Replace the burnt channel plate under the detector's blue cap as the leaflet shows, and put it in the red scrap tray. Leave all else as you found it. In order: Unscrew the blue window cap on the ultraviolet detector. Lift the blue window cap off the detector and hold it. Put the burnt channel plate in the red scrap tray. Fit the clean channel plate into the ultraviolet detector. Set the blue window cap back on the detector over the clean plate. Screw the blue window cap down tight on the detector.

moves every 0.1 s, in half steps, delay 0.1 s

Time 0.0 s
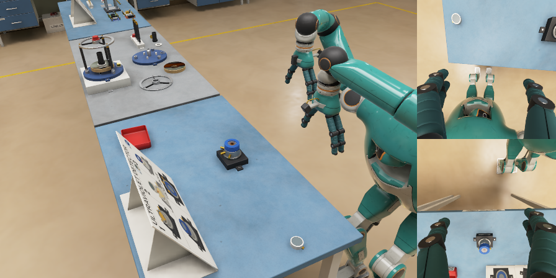C535 R577648541499600500542500409126t500425646i512574647m488574647e614613602 L575647463499600501458499591126t500575645i512426647m488426647e625610411

hold
B501499501
B503495502
B506490504
B510485506
B514481508
B516477510
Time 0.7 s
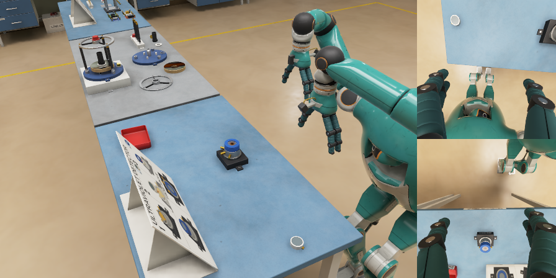C535 R573648542499600500543500410126t500425646i512574647m488574647e609613604 L572647465499600501457499590126t500575645i512426647m488426647e622610412

B518474512
B521470514
B523467515
B524465515
B525464516
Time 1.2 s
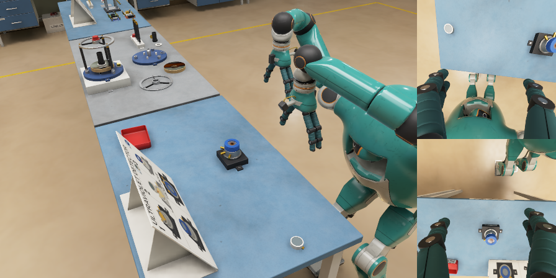C535 R553648547499600500547500412126t500425646i512574647m488574647e584613610 L556647469499600501453499588126t500575645i512426647m488426647e608610420

B526463516
B526463517
B526463516
B526464516
B524466515
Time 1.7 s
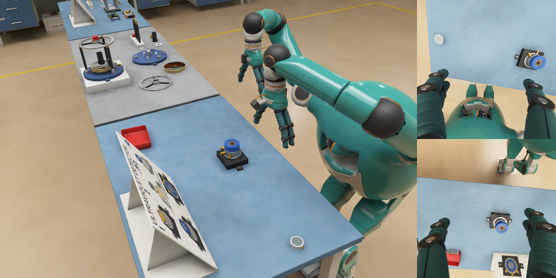C535 R532648550499600500552500415126t500425646i512574647m488574647e561613615 L539647473499600501448499585126t500575645i512426647m488426647e595610426

B522468515
B521470513
B519473512
B516477510
B512482508
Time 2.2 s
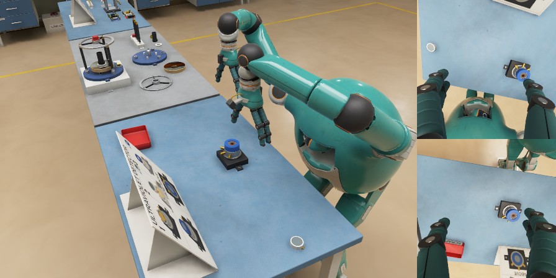C535 R511648553499600500557500418126t500425646i512574647m488574647e538613619 L523647476499600501443499582126t500575645i512426647m488426647e580610432

B509486506
B506491504
B503496502
hold
hold
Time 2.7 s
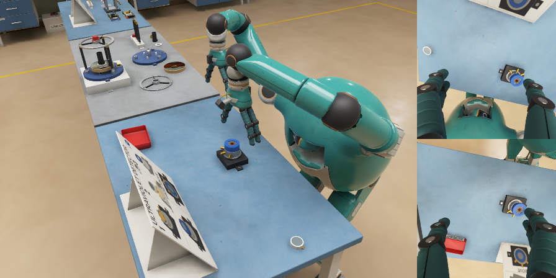C535 R503648553499600499558500419126t500425646i512574647m488574647e528613620 L516648477500600500442499581126t500575645i512426647m488426647e575610434

hold
hold
hold
hold
hold
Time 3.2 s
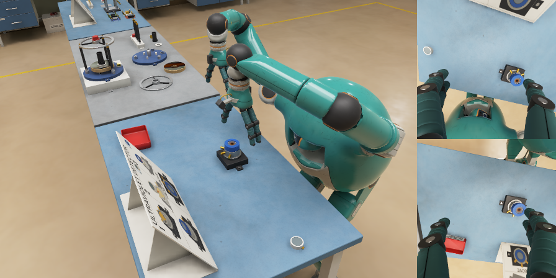C535 R503648553499600500558500419126t500425646i512574647m488574647e528613620 L517647477499600501442499581126t500575645i512426647m488426647e575610434

hold
R499500502500498500500
R496502502500494500500
R493504503500486500500e496504502
R491506503500480500500e498504503
R487506506497474501500e497506505
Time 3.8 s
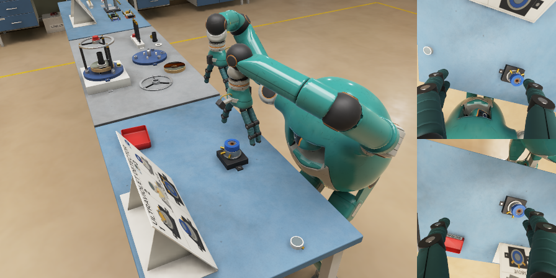C535 R502648554499600499565500424126t500425646i512574647m488574647e528614620 L517647477499600501442499581126t500575645i512426647m488426647e575610434

R481508507497468501500e493510507
R480510508499462502500e490512505
R478512507500458500500e490514505
R477514509499454502500e490516505
R475514510499450502500e488516507
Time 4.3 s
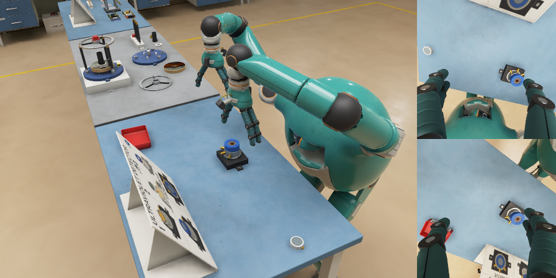C535 R497651556499600498586499448126t500425646i512574647m488574647e526616622 L516648477499600501442499581126t500575645i512426647m488426647e575610434

R475516510499444502500e486516507
R475518510499440502500e484518506
R472522510499438502500e484520506
R472522510501438503500e483518503
R473522509501438503500e482518502
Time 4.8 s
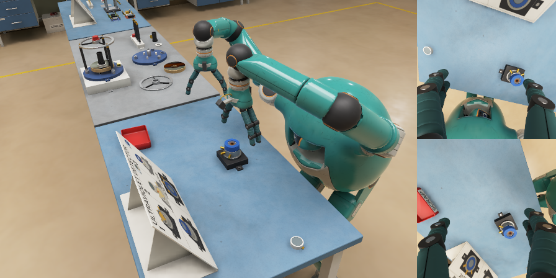C535 R490656558500600497600500500126t500425646i512574647m488574647e522621624 L517647477499600501442499581126t500575645i512426647m488426647e575610434

R474522507502436501500e483518501
R474524507502436501500e483518501
R475524505502438501500e483518501
R478522505501440503500
R479522503502442501500
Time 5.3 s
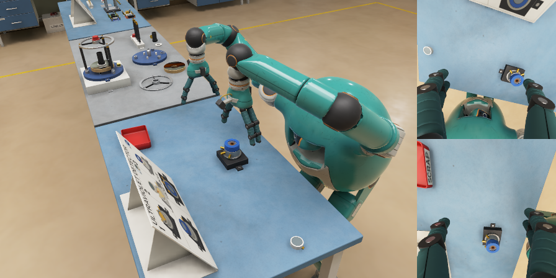C535 R482663560500600498581502559126t500425646i512574647m488574647e516627624 L516647477499600501442499581126t500575645i512426647m488426647e575610434

R482522502502446501500
R482520502502450501500
R484518502502454501500
R487516501502460501500
R490514501500466500500
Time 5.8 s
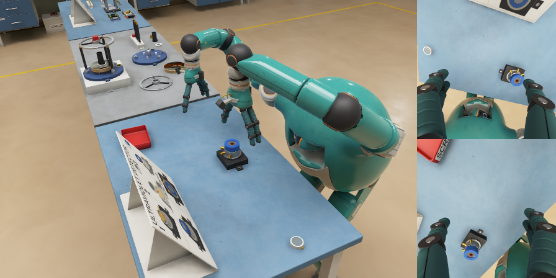C535 R478668561500600499550501587126t500425646i512574647m488574647e513630624 L517647477499600501442499581126t500575645i512426647m488426647e575610434

R490510501500472500500
R493508500500480500500
R496506499500486500500
hold
hold
